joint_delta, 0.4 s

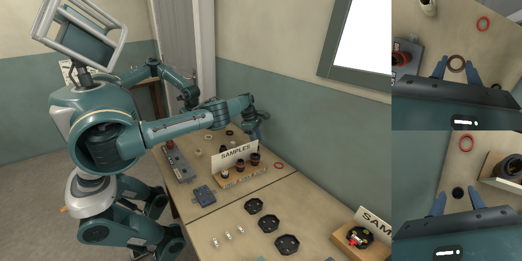R joints 91 4 -113 43 -92 78 -78, 642 -132 63, 18 -30 -94, -87 -50 -1, 52. L joints 100 28 -109 106 -87 89 -6, 416 139 91, -3 26 -96, 99 14 1, 43. Torso joints 334. Base. Camera 103 -684 598, 33 79 -53, 90 -43 -8

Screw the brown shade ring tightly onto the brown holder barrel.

R501501500501500501500500 L512487520620570500796492 T499 B500500500
